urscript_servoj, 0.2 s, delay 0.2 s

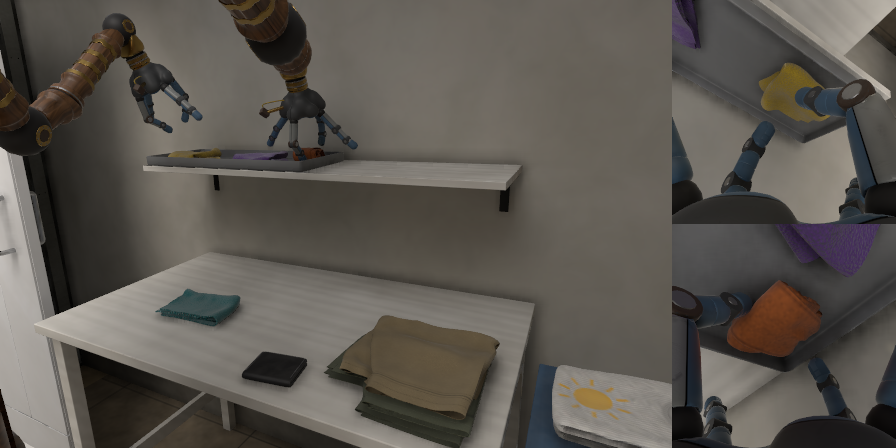R joints -10 66 -39 39 24 -80 34, 955 65 427, 34 0 -94, 94 0 34, 96, tips 0 -58 179, 146 0 157, 0 58 179, -140 0 163. L joints 38 41 -22 95 30 -106 -17, 805 453 516, 45 -12 -89, -85 23 -47, 40, tips 0 30 179, 146 0 157, 0 -30 179, -146 0 157. Torso joints 645. Base. Camera -216 -629 545, 85 45 -25, 46 -89 -3
servoj([-0.1704, 1.1471, -0.6787, 0.6802, 0.4211, -1.3993, 0.5887]) # right
rq_move(130) # right
set_thumb([0.000, -0.058, 0.179]) # right
set_index([0.146, 0.000, 0.157]) # right
set_middle([0.000, 0.058, 0.179]) # right
set_ring([-0.140, 0.000, 0.163]) # right
servoj([0.6670, 0.7170, -0.3884, 1.6628, 0.5322, -1.8502, -0.3046]) # left
rq_move(203) # left
set_thumb([0.000, 0.030, 0.179]) # left
set_index([0.146, 0.000, 0.157]) # left
set_middle([0.000, -0.030, 0.179]) # left
set_ring([-0.146, 0.000, 0.157]) # left
set_torso([0.645])
set_base([0.000, 0.000, 0.0000])

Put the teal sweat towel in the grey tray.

servoj([-0.1703, 1.1473, -0.6784, 0.6845, 0.4205, -1.4034, 0.5903]) # right
rq_move(129) # right
set_ring([-0.146, 0.000, 0.157]) # right
set_thumb([0.000, 0.031, 0.179]) # left
set_middle([0.000, -0.029, 0.179]) # left
set_base([0.000, 0.000, -0.0002])
